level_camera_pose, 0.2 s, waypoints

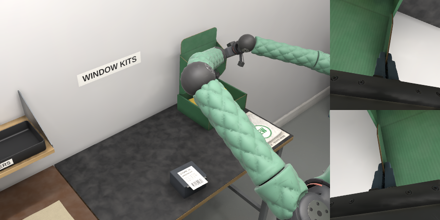R 305 949 1774, -41 67 62, -84 0 -54, 2. L 113 948 1617, -53 67 51, -69 0 -72, 2. Base. Camera 1223, -1 59 81, 100 2 0
R576737694459567562416500446002 L528737654447567551431500428002 B500500500

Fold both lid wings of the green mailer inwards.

R575737693464568564413500451000 L529738655444568547435499424000
